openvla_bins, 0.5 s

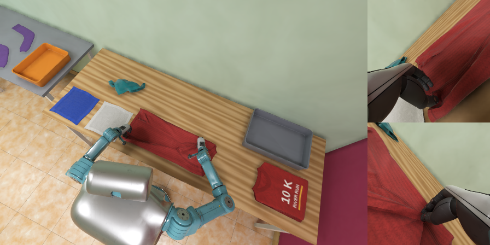R 108 158 1333, -6 24 97, 12 -96 24, 0, tips 15 38 125, 22 50 126, 4 49 125. L -405 80 1333, -8 44 90, -39 81 -43, 25, tips 15 -26 125, 21 -66 125, 4 -66 125. Base. Camera 1296, 8 -44 -90

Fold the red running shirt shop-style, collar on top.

128 127 129 128 128 128 0 128 128 128 128 128 128 128 128 128 127 132 136 128 128 128 67 128 128 128 128 128 128 128 128 128 128 128 128
